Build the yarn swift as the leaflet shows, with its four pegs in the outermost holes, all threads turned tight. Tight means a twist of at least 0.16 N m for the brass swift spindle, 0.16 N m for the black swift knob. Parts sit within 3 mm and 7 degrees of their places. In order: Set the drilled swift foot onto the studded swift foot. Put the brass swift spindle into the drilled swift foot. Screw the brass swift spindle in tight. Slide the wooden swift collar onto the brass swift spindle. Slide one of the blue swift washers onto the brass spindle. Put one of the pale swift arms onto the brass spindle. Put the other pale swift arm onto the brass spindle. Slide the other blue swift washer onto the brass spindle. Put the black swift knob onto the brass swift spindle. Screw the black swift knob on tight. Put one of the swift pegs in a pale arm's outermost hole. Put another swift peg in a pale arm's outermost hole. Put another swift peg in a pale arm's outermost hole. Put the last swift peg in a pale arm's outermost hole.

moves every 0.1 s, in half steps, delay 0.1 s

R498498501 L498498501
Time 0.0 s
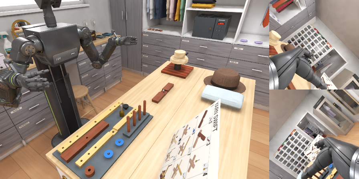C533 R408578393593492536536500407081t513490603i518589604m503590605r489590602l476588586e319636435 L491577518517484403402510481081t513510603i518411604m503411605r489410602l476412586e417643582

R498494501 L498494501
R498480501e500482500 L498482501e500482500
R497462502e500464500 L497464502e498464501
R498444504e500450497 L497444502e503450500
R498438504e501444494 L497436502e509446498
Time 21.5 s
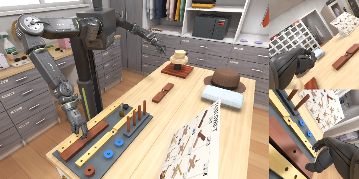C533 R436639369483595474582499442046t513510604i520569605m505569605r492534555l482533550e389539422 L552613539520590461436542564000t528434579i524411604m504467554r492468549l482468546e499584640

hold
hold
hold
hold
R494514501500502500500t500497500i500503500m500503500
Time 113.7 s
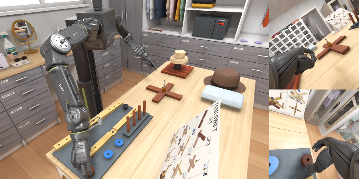C533 R453646335500600500520500402049t512508604i520570605m506570605r492534555l482533550e419554407 L534642534523589461434544561000t528434579i524408602m504467554r492468549l482468546e482603636

hold
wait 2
R498496506
L499500504
hold
hold
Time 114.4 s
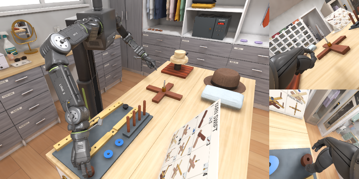C533 R453646335500600500520500402049t512508604i520570605m506570605r492534555l482533550e419554407 L534642534523589461434544561000t528434579i524408602m504467554r492468549l482468546e482603636

hold
R493512503
R492524502
R493532503
R496532502
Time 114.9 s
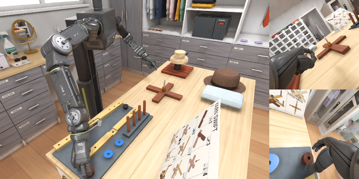C533 R453649335500600500520500402049t512508604i520570605m506570605r492534555l482533550e420555406 L534642535523589461434544561000t528434579i524408602m504467554r492468549l482468546e482603636

R498530503
R498524503
R499514504
hold
hold
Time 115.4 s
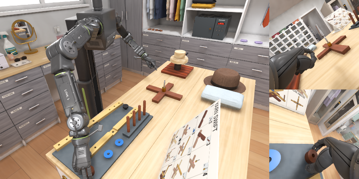C533 R452654335500600500520500402049t512508604i520570605m506570605r492534555l482533550e425558406 L535642535523589461434544561000t528434579i524408602m504467554r492468549l482468546e482603636

hold
R499498502t500506500i500494500m500494500
Rt500512500i500489500m500489500
Rt500504500i500498500m500498500
Rt501508499i499496499m500497499r500500498l501500499
Rt500498500i500499500m500496500r500500501l501500501
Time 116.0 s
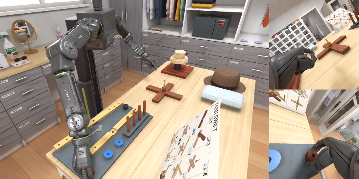C533 R452655335500600500520500402034t512516605i520563605m506563605r492534555l482533550e425558406 L535642535523589461434544561000t528434579i524408602m504467554r492468549l482468546e482603636

Rt500502500i500497500m500497500r500500501
Rt500506499i500495499m500496499r500500499l500500499
Rt501511498i499495499
R498492503t501508499i499497500
R499480504t501508499i499496500m500497500r500500498l501500498
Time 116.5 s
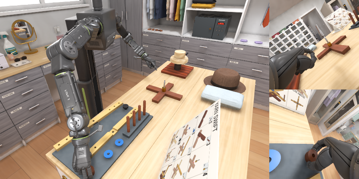C533 R452654335500600500520500402032t513517604i520561605m506562605r492534554l482533549e425558406 L535642535523589461434544561000t528434579i524408602m504467554r492468549l482468546e482603636

R502466516496500499500r500500498
R505456532491500499500t500508499i500494499m500496500r500500498l501500498
R513452554482500498500r500500498l500500498
R521454574470500495500t500509498m500495499r500500498
R529458586459498493500t501511498i499494499r500500498l500500498
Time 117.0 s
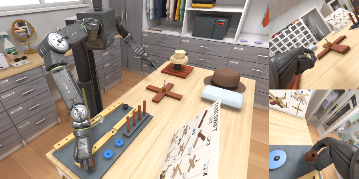C533 R454647341500600494519494402032t512517604i520561605m506561606r492534551l483533546e417553407 L534642535523589461434544561000t528434579i524408602m504467554r492468549l482468546e482603636

R536462595454498489500t501512498m499495498r500500498e441504521 Le500500500
R543466605461498486500r500500498l500501498e457510517
R550468614474498488500r500501498
R554470622488498490500i499493499
R556472626498498492500
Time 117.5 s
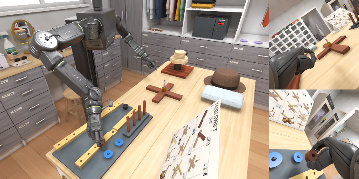C533 R463639361508594467519466408031t512518604i520561605m505561605r492534548l482534544e405553411 L534642535523589461434544561000t528434579i524408602m504467554r492468549l482468546e482603636

R559474625504498493500
R560478623506494494500
R561480622507488497500r500501499l500501499
R561482622506478502500
R563482618507468504500
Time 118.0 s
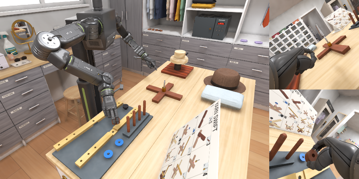C533 R477634387514594469521467408031t512517604i520561605m505561605r492535548l482535543e408553410 L535642535523589461434544561000t528434579i524408602m504467554r492468549l482468546e482603636

R563484616506460506500
R565486612504454508500
R566486610504452508500
R569486610503450507500
R570486608502452504500
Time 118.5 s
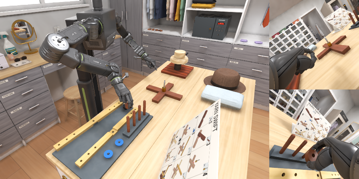C533 R492630412518596477549471418031t512517604i520561605m505561605r492535547l482535542e417555407 L535642535523589461434544561000t528434579i524408602m504467554r492468549l482468546e482603636

R571486607501452503500
R571486607501452503500
R574486606500452500500
R575488604500452500500
R576488603498452499500e593508504
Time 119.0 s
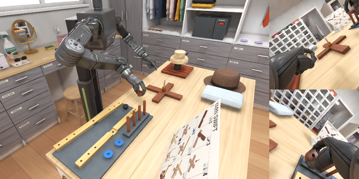C533 R508628435523596484575473440031t512517604i520561605m505561605r492535547l482535542e433558405 L535642535523589461434544561000t528434579i524408602m504467554r492468549l482468546e482603636

R577488601497450498500
R581490599498452496500
R582492597498452496500
R580492593499454502500
R577492584500458512500e591484526
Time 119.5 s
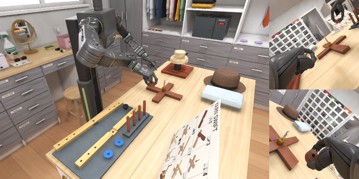C533 R526626456528596491591471471031t512517604i520561605m505561605r492535547l482535542e453560407 L535642535523589461434544561000t528434579i524408602m504467554r492468549l482468546e482603636

R573494574502462523500t500512498m501495499r499501500
R569496567502468533500
R568498564505474537500
R570500565504480534500
R564504559504486527500
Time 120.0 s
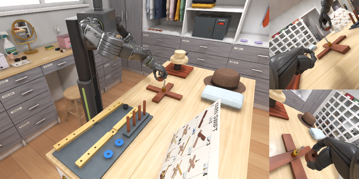C533 R542626472509600498599491495031t512517605i520561605m506561605r491536547l482535542e473556414 L535642535523589461434544561000t528434579i524408602m504467554r492468549l482468546e482603636

R547508545502490516500
R527510528
hold
R502502504500500500500
hold
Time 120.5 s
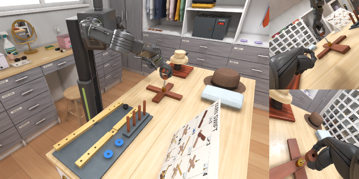C533 R550628479500600499600500501031t512517605i520561605m506561605r491536547l482535542e485554423 L535642535523589461434544561000t528434579i524408602m504467554r492468549l482468546e482603636

hold
hold
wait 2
R495500497
hold
hold
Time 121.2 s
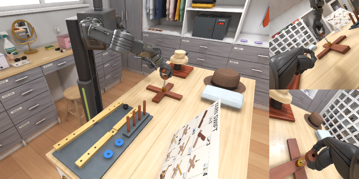C533 R550628479500600499600500501031t512517605i520561605m506561605r491536547l482535542e485554423 L535642535523589461434544561000t528434579i524408602m504467554r492468549l482468546e482603636

Rt502512498
hold
hold
hold
hold
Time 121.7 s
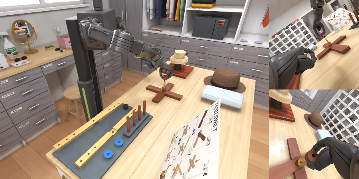C533 R550628479500600499600500501031t512517605i520561606m506561605r491536547l482535542e485554423 L535642535523589461434544561000t528434579i524408602m504467554r492468549l482468546e482603636

hold
R497504498503500499500
R497510498506502499500e498502499
R497512498
R496514499
R497514501
R497516501
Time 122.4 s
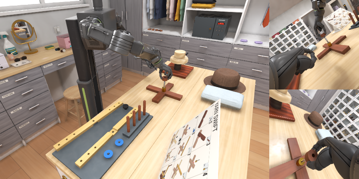C533 R550630479500600502600500500031t512517605i520561606m506561605r491536547l482535542e485554422 L535642535523589461434544561000t528434579i524408602m504467554r492468549l482468546e482603636

R499514502
R497514501
R499510502
R500508500
R497504501
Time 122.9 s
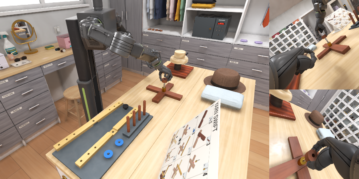C533 R550633479500600502600500500031t512517605i520561606m506561605r491536547l482535542e485557423 L535642535523589461434544561000t528434579i524408602m504467554r492468549l482468546e482603636

hold
R496500499
R498500499
hold
R500502500
R499504502
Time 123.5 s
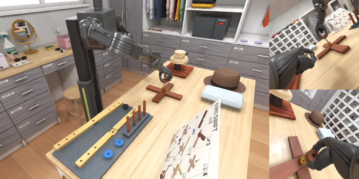C533 R549634479500600502600500500031t512517605i520561606m506561605r491536547l482535542e485557423 L535642535523589461434544561000t528434579i524408602m504467554r492468549l482468546e482603636

R497510501
R497516501
R497524501
R497530501
R497534501
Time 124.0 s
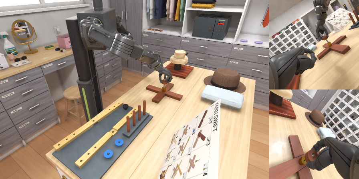C533 R550636479500600502600500500031t512517605i520561606m506561605r491536547l482535542e485559423 L535642535523589461434544561000t528434579i524408602m504467554r492468549l482468546e482603636

R497534501
R497528501
R497522501
R497514501
R497508501
